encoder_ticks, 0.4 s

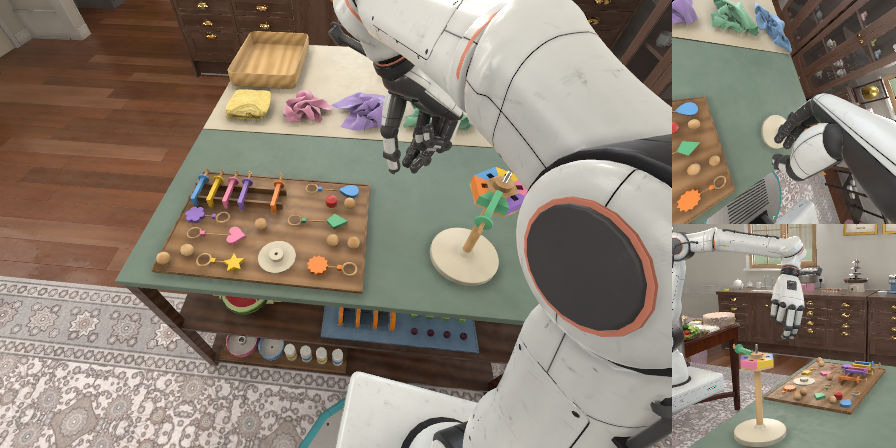R joints -30 8 91 -60 104 43, 525 166 1079, -29 1 -96, 65 -73 -21, 20, tips 21 46 176, 33 87 179, 9 87 178, -14 57 94, -31 56 84. Torso joints 449. Base. Camera 15 173 1514, 60 15 -79, 25 -97 0
1712,2144,3080,1368,3234,2538,20,21,46,176,33,87,179,9,87,178,-14,57,94,-31,56,84,449,0,0,2048

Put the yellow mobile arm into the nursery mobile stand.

1711,2145,3080,1365,3234,2539,20,21,46,176,33,87,179,9,87,178,-14,57,94,-30,56,85,449,-32,86,2047
